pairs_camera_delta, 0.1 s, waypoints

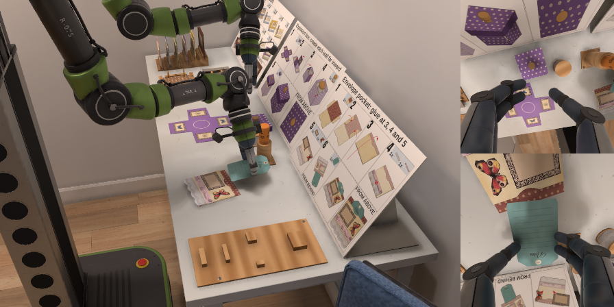R 58 25 1301, 19 72 67, -19 -64 75, 53, tips 0 -35 145, 12 35 147, -12 35 147. L 62 -216 1462, 4 82 57, -10 57 -81, 36, tips 0 27 145, 12 -26 146, -12 -26 147. Base. Camera 1609, -3 -82 -57

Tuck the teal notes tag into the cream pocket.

R: position x=-4 y=+8 z=+22 rotation rx=-6.8 ry=-12.4 rz=-1.2 grip=-15 thumb thumb_x=+0 thumb_y=+3 thumb_z=+0 index index_x=+0 index_y=-2 index_z=+0 middle middle_x=+0 middle_y=-3 middle_z=+0 | L: position x=+1 y=+1 z=-1 rotation rx=-0.1 ry=-0.1 rz=+0.3 grip=-1 thumb thumb_x=+0 thumb_y=+1 thumb_z=+0 index index_x=+0 index_y=+0 index_z=+0 middle middle_x=+0 middle_y=+0 middle_z=+0 | base forward=+0 left=+0 turn_left=+0.0
